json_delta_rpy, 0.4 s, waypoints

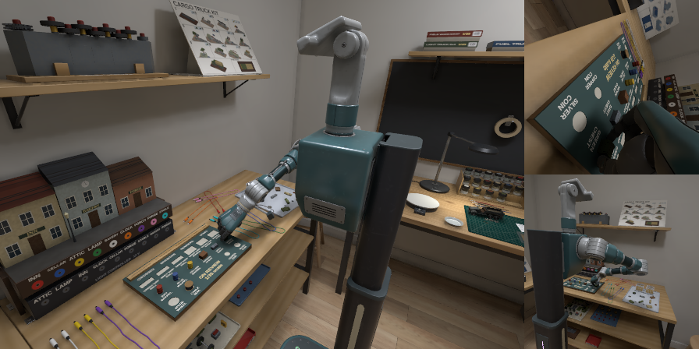R 438 8 35, 47 0 -88, 0 100 0, 11, tips 16 28 124, 15 64 126, 6 45 64, -10 43 57, -22 41 52. Base. Camera -118 651 680, 48 -78 -40, -85 -53 2

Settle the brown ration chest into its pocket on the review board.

{"arm": {"position": {"x": 0.0, "y": -0.1, "z": -0.1}, "grip": 0.15, "thumb": {"thumb_x": 0.6, "thumb_y": -1.4, "thumb_z": 0.0}, "index": {"index_x": 0.0, "index_y": 2.9, "index_z": 0.0}, "middle": {"middle_x": 0.0, "middle_y": 0.9, "middle_z": 4.4}, "ring": {"ring_x": 0.1, "ring_y": -0.9, "ring_z": 3.4}, "little": {"little_x": -0.2, "little_y": -0.8, "little_z": 3.7}}, "base": {"forward": -0.1, "left": 0.1, "turn_left": 0.0}}
